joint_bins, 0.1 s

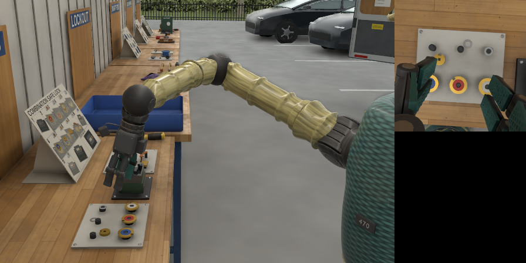R joints -45 114 -128 112 94 80 79, 702 -424 152, 25 -8 -96, -59 -80 -9, 74. Torso joints 546. Base. Camera 961 608 660, -41 -85 -33, -90 43 2

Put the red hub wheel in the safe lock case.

123 130 127 126 135 129 119 148 128 128 128 128
